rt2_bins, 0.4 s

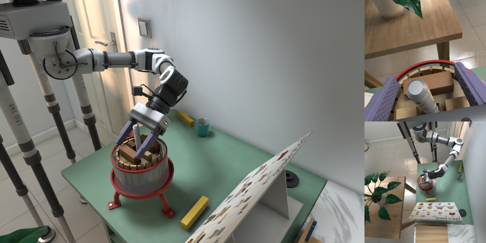R 633 -133 223, -21 -80 -56, -97 25 0, 77. Base. Camera 1012 -516 646, -40 73 -55, 88 47 -2

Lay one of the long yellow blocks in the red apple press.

0 132 145 161 128 128 128 75 128 128 128
